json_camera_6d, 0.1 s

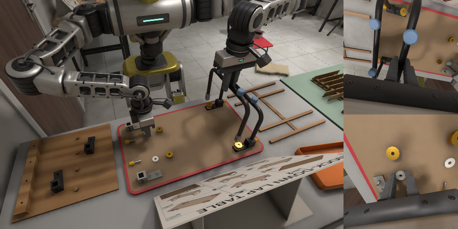R -93 64 708, 2 69 72, 33 68 -66, 20. L 182 -90 601, 2 69 72, -95 24 -21, 13. Base. Camera 591, -2 -69 -72
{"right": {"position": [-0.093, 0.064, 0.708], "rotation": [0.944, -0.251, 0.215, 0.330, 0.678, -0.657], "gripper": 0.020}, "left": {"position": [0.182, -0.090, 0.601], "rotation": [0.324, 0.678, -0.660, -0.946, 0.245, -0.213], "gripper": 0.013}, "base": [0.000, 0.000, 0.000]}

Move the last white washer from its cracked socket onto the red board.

{"right": {"position": [-0.093, 0.072, 0.716], "rotation": [0.944, -0.252, 0.214, 0.330, 0.675, -0.660], "gripper": 0.000}, "left": {"position": [0.182, -0.091, 0.601], "rotation": [0.324, 0.678, -0.660, -0.946, 0.245, -0.213], "gripper": 0.000}, "base": [0.000, 0.000, 0.000]}
